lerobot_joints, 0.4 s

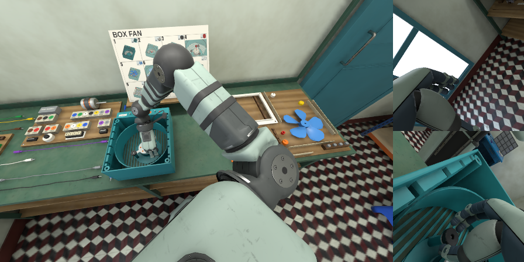R joints 118 -1 7 86 -32 -58 -119, 428 -85 65, 0 1 -100, -85 53 0, 30, tips 13 18 104, 20 61 105, 5 61 105, -8 34 55. L joints 153 33 -104 127 -58 8 -34, 141 589 169, 0 0 -100, -63 -78 0, 81, tips 13 10 103, 18 -89 104, 3 -89 105, -11 -90 102. Torso joints 719. Base. Head -43 57. Camera 105 -45 639, 40 -37 -84, -68 -74 0
{"right_j1.pos": 117.5, "right_j2.pos": -1.2, "right_j3.pos": 7.1, "right_j4.pos": 85.9, "right_j5.pos": -32.1, "right_j6.pos": -57.6, "right_j7.pos": -118.8, "right_grip.pos": 38, "right_thumb_x.pos": 12.9, "right_thumb_y.pos": 18.0, "right_thumb_z.pos": 104.3, "right_index_x.pos": 19.7, "right_index_y.pos": 60.9, "right_index_z.pos": 104.8, "right_middle_x.pos": 4.9, "right_middle_y.pos": 60.7, "right_middle_z.pos": 105.2, "right_ring_x.pos": -8.1, "right_ring_y.pos": 33.9, "right_ring_z.pos": 55.2, "left_j1.pos": 153.2, "left_j2.pos": 33.0, "left_j3.pos": -103.6, "left_j4.pos": 126.9, "left_j5.pos": -58.2, "left_j6.pos": 8.2, "left_j7.pos": -34.1, "left_grip.pos": 100, "left_thumb_x.pos": 12.6, "left_thumb_y.pos": 10.3, "left_thumb_z.pos": 103.3, "left_index_x.pos": 17.7, "left_index_y.pos": -89.0, "left_index_z.pos": 104.3, "left_middle_x.pos": 3.4, "left_middle_y.pos": -89.5, "left_middle_z.pos": 105.3, "left_ring_x.pos": -10.6, "left_ring_y.pos": -90.1, "left_ring_z.pos": 102.1, "t1.pos": 719.3, "forward.pos": 0.0, "left.pos": 0.0, "turn_left.pos": 0.0, "pan.pos": -42.6, "tilt.pos": 57.2}

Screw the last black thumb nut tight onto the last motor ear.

{"right_j1.pos": 117.4, "right_j2.pos": -1.1, "right_j3.pos": 7.1, "right_j4.pos": 85.9, "right_j5.pos": -31.9, "right_j6.pos": -57.3, "right_j7.pos": -118.5, "right_grip.pos": 27, "right_thumb_x.pos": 12.9, "right_thumb_y.pos": 22.5, "right_thumb_z.pos": 104.3, "right_index_x.pos": 19.7, "right_index_y.pos": 58.5, "right_index_z.pos": 104.8, "right_middle_x.pos": 4.9, "right_middle_y.pos": 56.2, "right_middle_z.pos": 105.2, "right_ring_x.pos": -8.1, "right_ring_y.pos": 33.8, "right_ring_z.pos": 54.9, "left_j1.pos": 153.2, "left_j2.pos": 33.0, "left_j3.pos": -103.6, "left_j4.pos": 126.9, "left_j5.pos": -58.2, "left_j6.pos": 8.2, "left_j7.pos": -34.0, "left_grip.pos": 100, "left_thumb_x.pos": 12.6, "left_thumb_y.pos": 10.3, "left_thumb_z.pos": 103.3, "left_index_x.pos": 17.8, "left_index_y.pos": -89.0, "left_index_z.pos": 104.3, "left_middle_x.pos": 3.4, "left_middle_y.pos": -89.5, "left_middle_z.pos": 105.3, "left_ring_x.pos": -10.6, "left_ring_y.pos": -90.1, "left_ring_z.pos": 102.1, "t1.pos": 719.3, "forward.pos": 0.0, "left.pos": 0.0, "turn_left.pos": 0.0, "pan.pos": -42.5, "tilt.pos": 57.2}
